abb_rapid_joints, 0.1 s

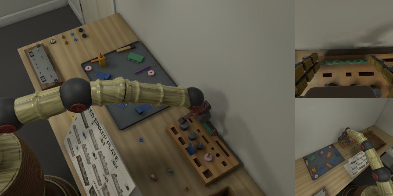R joints 1 66 3 46 10 45 -25, 960 18 58, 36 11 -92, 30 -95 0, 132. Torso joints 185. Base. Camera 566 -592 1196, 12 57 -81, 98 -22 -1
MoveAbsJ [1.0,65.6,2.8,45.6,10.0,44.6,-24.6], vmax, fine, tool0;
g_MoveTo 132.0;
Set_torso [184.6];
Set_base [0.0,0.0,0.0];

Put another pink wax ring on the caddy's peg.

MoveAbsJ [0.9,64.6,2.8,46.2,9.8,45.1,-24.4], vmax, fine, tool0;
